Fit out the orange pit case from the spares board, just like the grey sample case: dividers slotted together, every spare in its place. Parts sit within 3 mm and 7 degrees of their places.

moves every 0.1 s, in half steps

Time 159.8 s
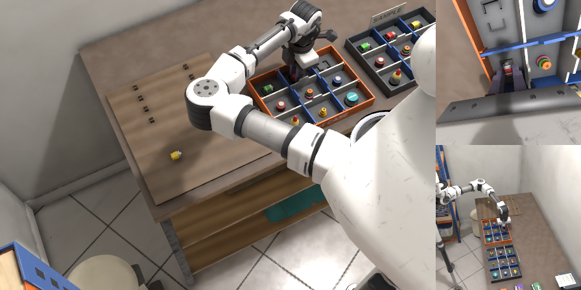C560 R535764457499600500546500411019e480695388

hold
hold
hold
R500492500
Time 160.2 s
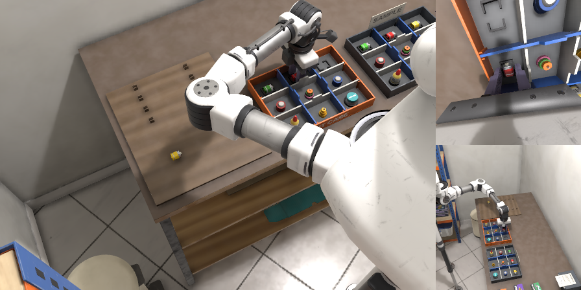C560 R535765457499600499545500411029e480696388

R500480500
R499460499e496474499
R493442496e494462497
R477442484500500500505
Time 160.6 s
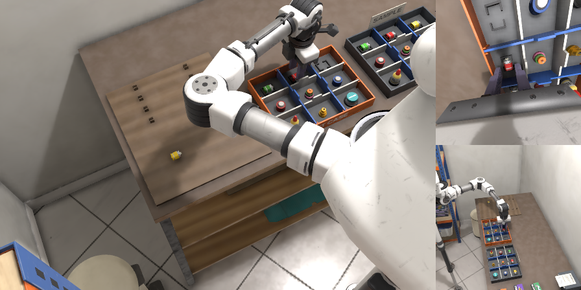C560 R535759457499600500545500411029e479691388

R450460462
R429478448
R417492437500502500500e460488411
R411498434
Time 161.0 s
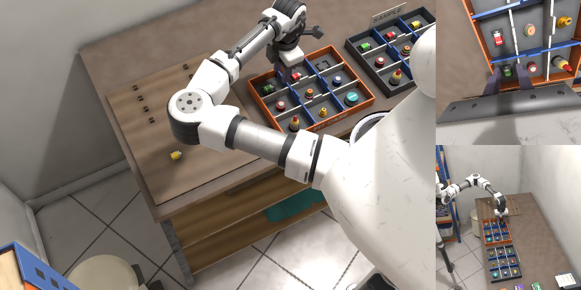C560 R521751447499600500545500411034e472688373

R410500433
R410500433
R410500433e482494399
R410500433e488488399
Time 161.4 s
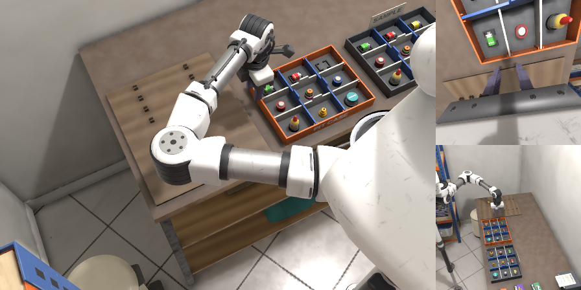C560 R502751432499600500545500411034e466687351

R410500433499502501500e493488401
R410500433e499492404
R410498433e505494412
R410500433e509498413
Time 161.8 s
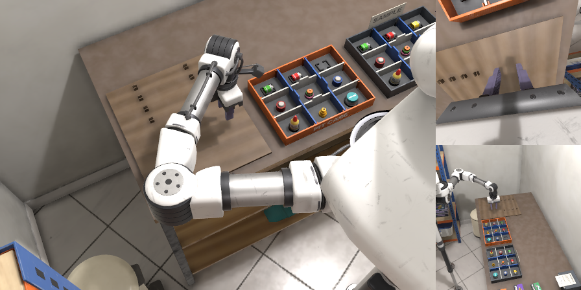C560 R483751418499600499544500410034e466685330

R410500433e512494419
R410502433e516496427
R411502434500502500500e517496431
R417510439
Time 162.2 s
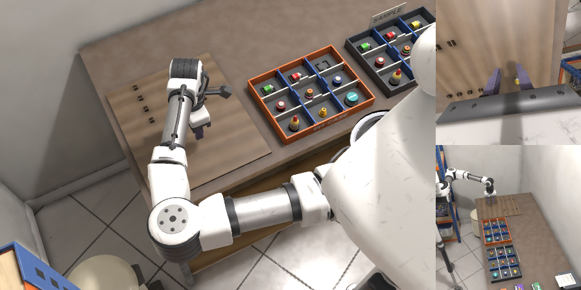C560 R465751403499600499543500410034e469685314

R426524445
R445534460
R469534477
R488524492
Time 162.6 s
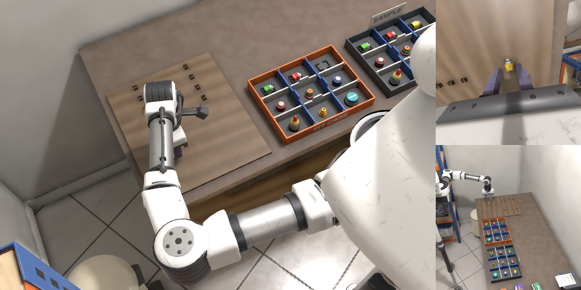C560 R453757394500600499543500410034e471688307

R499512499
hold
hold
hold
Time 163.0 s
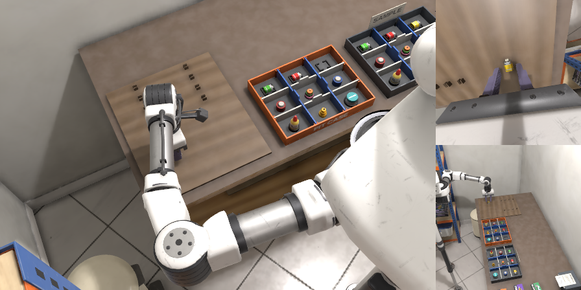C560 R453759394499600499543500410034e471689307

R500510500
R499518499
R499524499e499502504
R500522500e499502504
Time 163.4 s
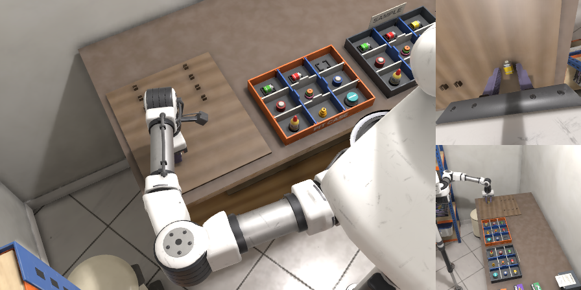C560 R452762394499600499543500410034e471690307

Re500508503
R500504500
hold
R500502500500500500466
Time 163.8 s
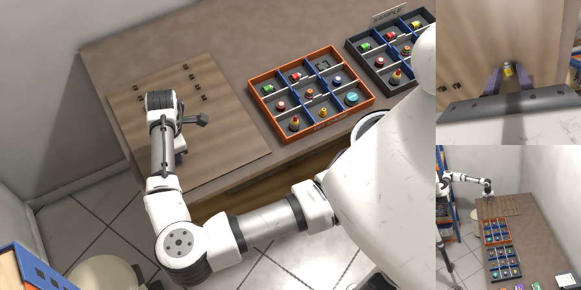C560 R453764394499600499543500410034e471691308

hold
hold
hold
hold
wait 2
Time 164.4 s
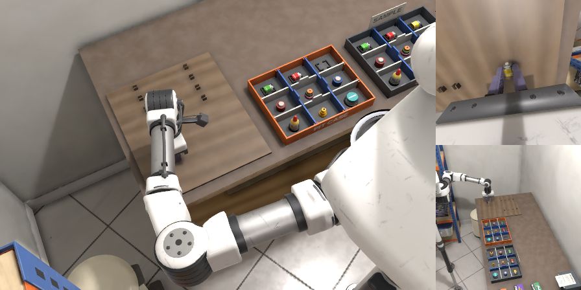C560 R453764394499600499543500410019e471691308

hold
hold
hold
R501484501
R506468503
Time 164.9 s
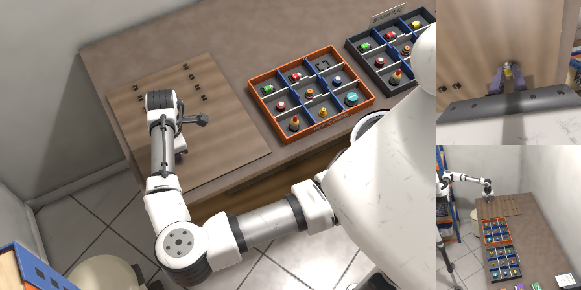C560 R453763394499600499543500410019e471691308

R516450509
R532440521e493466513
R552446538e488468530
R571464550e483480542
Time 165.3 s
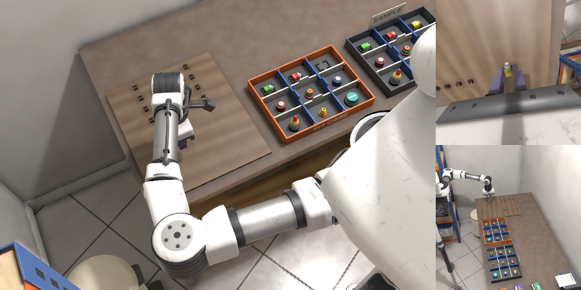C560 R459752398499600499543500410019e470685310

R584482559e484494556
R592494563500498500500e483500566
R595500566e483504574
R595502566e485502584
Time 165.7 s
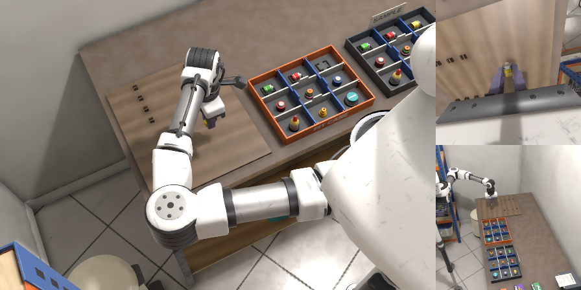C560 R478749412499600499544500410019e467684324

R595502566
R595500566
R595500566e499504598
R595500566500498497500e505502600
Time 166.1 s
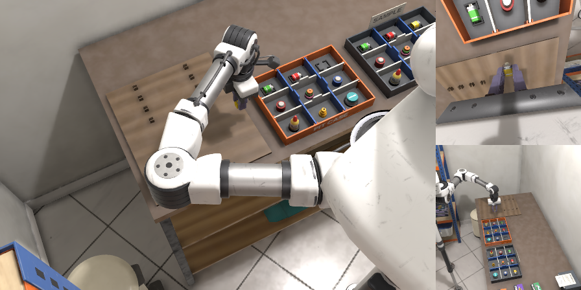C560 R495749424499600499544500410019e465685343

R593500564e511504600
R595500566e518504604
R595500566
R595500566501500501500
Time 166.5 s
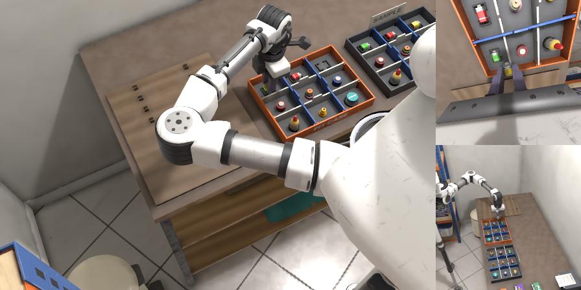C560 R515750439499600499545499411019e469686366

R593500564
R593500564e548500601
R593500567e555498600
R592502566e560502591
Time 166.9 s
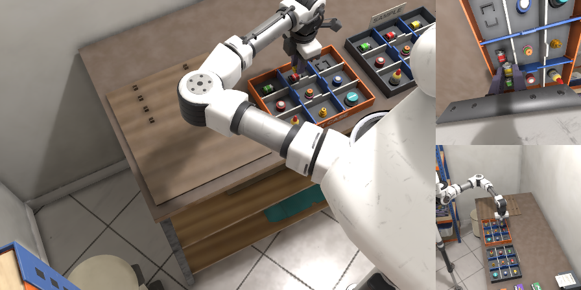C560 R537750455499600499545500411019e479686388

R590506562501498499500e563506585
R581512556
R560534542
R535548527
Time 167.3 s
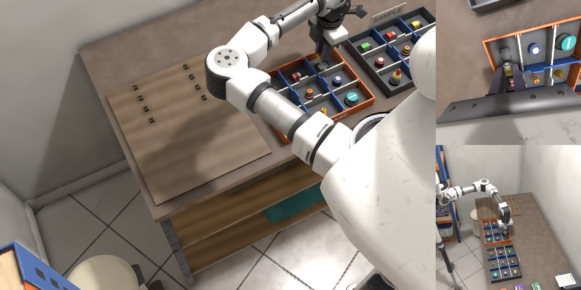C560 R554753466499600499546500411019e491689403

R516552509
R506538503
R500520500
hold
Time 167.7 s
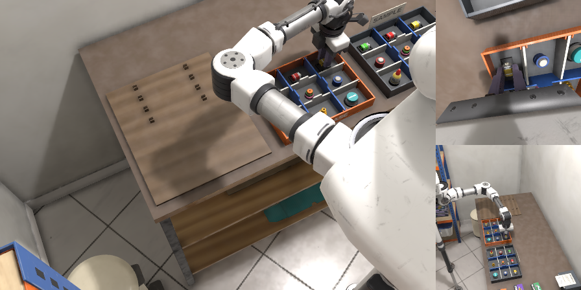C560 R556761468499600500546500411019e493694405

hold
hold
R500504500
R500510500
R499514499499500501500
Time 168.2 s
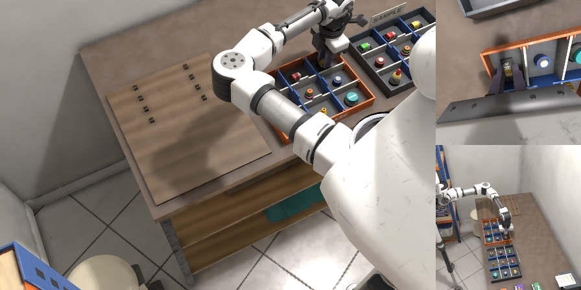C560 R556762468499600500546500411019e493694405

R499512499
R500512500
R501510501
R500506500
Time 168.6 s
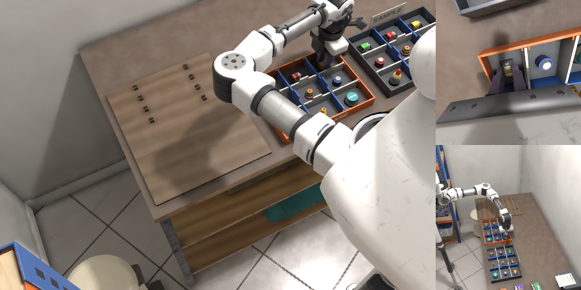C560 R556765468499600499546500411019e494696405

hold
hold
R500504500500500500510
hold
hold
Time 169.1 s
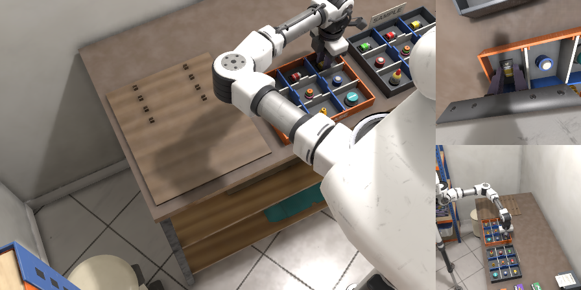C560 R556765468499600499546500411021e493696405

hold
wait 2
R499496501
R499484501
R500460500
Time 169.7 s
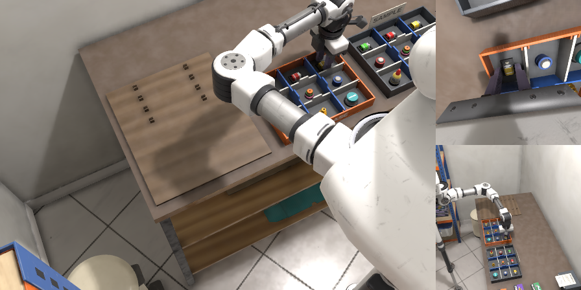C560 R556762468499600499546500411029e493695405

R501434499e496466499
R499418499e494454500
R497410497e494450500
R494410489
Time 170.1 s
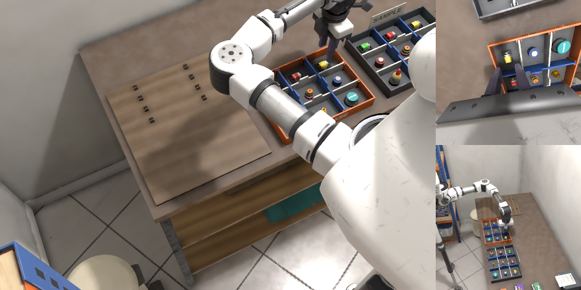C560 R555748467499600500546500411029e492687404

R488408481
R480416468e476456473
R473420456
R465428443
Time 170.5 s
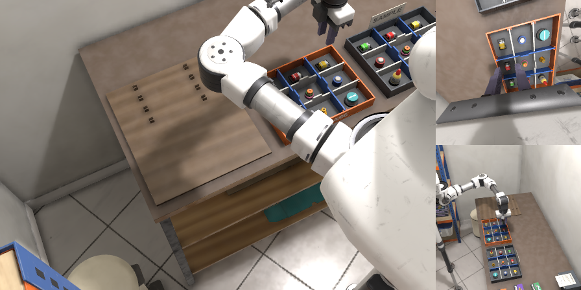C560 R551727459499600500546500411029e488678399

R459436432
R456446427e455476434
R455456425e458480431
R462466438e464484436
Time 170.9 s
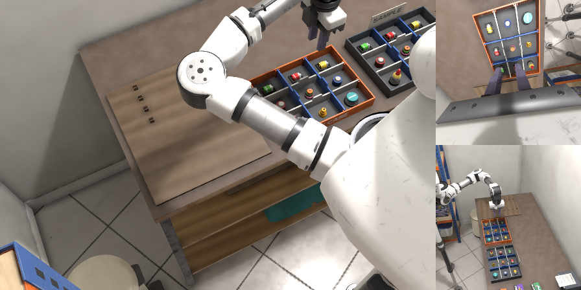C560 R542716444499600500546501411029e479673386

R473478456
R486490476
R495498490
R499500499
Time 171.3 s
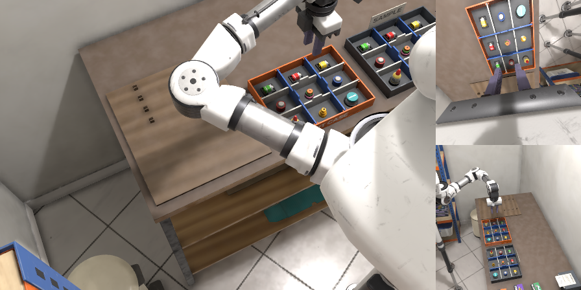C560 R539714440499600500546500411029e475671379

hold
hold
hold
hold
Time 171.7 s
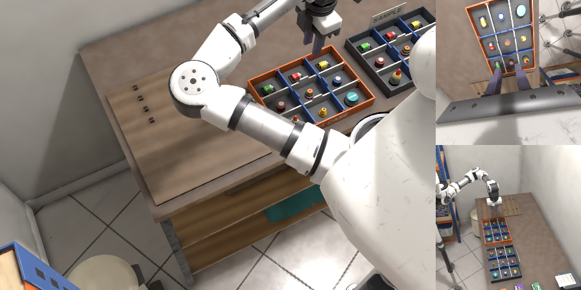C560 R539714440499600499546500411029e475671379

hold
hold
hold
hold
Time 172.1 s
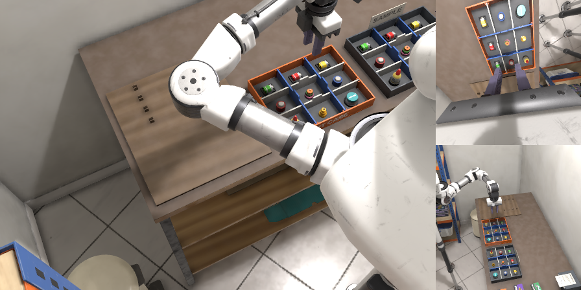C560 R539714440499600499546500411029e475671379

done
